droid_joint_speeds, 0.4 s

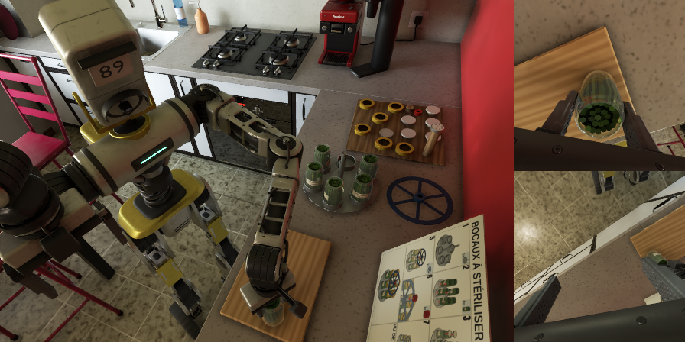R joints 157 49 -119 103 -45 106 -131, 330 -240 1298, 0 0 -100, 0 100 0, 110. L joints 83 4 -87 65 83 -90 46, 502 -22 980, -1 0 -100, -26 -97 0, 57. Torso joints 471. Base. Camera 717 -187 1725, -53 44 -73, 72 69 -10

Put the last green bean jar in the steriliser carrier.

[0.00, 0.00, 0.00, 0.00, 0.00, 0.00, 0.00, 0.00, 0.07, 0.01, 0.06, 0.02, 0.04, -0.09, 0.01, 0.61, 0.000, 0.000, 0.000, 0.000]
